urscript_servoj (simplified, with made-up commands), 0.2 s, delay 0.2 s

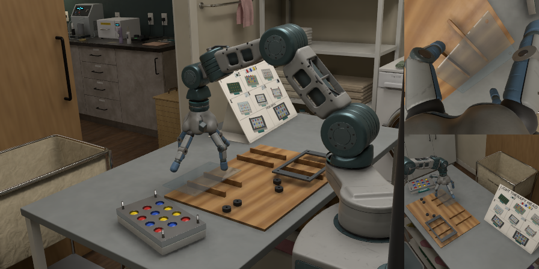R joints 49 -53 34 83 0 63 4, 616 -97 87, 0 0 -100, 100 -1 0, 146, tips 0 -83 157, 124 0 138, 0 83 158, -124 0 138. Torso joints 579. Base. Camera -276 959 634, 61 -73 -32, -78 -63 -5
servoj([0.8624, -0.9244, 0.6004, 1.4430, -0.0065, 1.1010, 0.0785])
rq_move(22)
set_thumb([0.000, -0.083, 0.157])
set_index([0.124, 0.000, 0.138])
set_middle([0.000, 0.083, 0.158])
set_ring([-0.124, 0.000, 0.138])
set_torso([0.579])
set_base([0.000, 0.000, 0.0000])

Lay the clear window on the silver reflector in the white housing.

servoj([0.8660, -0.9294, 0.6651, 1.4828, -0.0053, 0.9963, 0.0870])
set_index([0.124, 0.000, 0.139])
set_middle([0.000, 0.082, 0.158])
set_base([0.000, 0.000, 0.0003])
